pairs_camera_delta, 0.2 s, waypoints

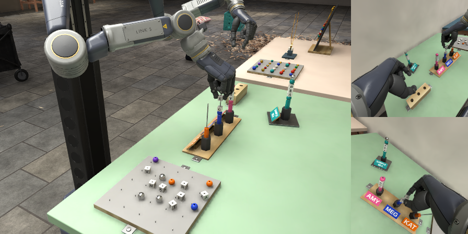R 136 -65 889, 5 82 58, 92 18 -34, 3, tips 15 33 125, 16 59 126, 7 44 72, -10 40 64, -22 39 57. L 241 -277 1131, -21 97 11, -63 -22 74, 18, tips 15 -23 124, 15 -71 126, 6 -43 74, -10 -40 66, -21 -39 59. Base. Camera 487, 0 -88 -47

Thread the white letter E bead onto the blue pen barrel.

R: position x=+0 y=+13 z=+6 grip=-3 thumb thumb_x=+0 thumb_y=+3 thumb_z=+0 index index_x=+0 index_y=-3 index_z=-1 middle middle_x=+0 middle_y=+0 middle_z=+0 ring ring_x=+0 ring_y=+0 ring_z=+0 little little_x=+0 little_y=+0 little_z=+0 | L: position x=+0 y=+0 z=+0 grip=-1 thumb thumb_x=+0 thumb_y=+0 thumb_z=+0 index index_x=+0 index_y=+1 index_z=-1 middle middle_x=+0 middle_y=+0 middle_z=+0 ring ring_x=+0 ring_y=+0 ring_z=+0 little little_x=+0 little_y=+0 little_z=+0 | base forward=+0 left=+0 turn_left=+0.0
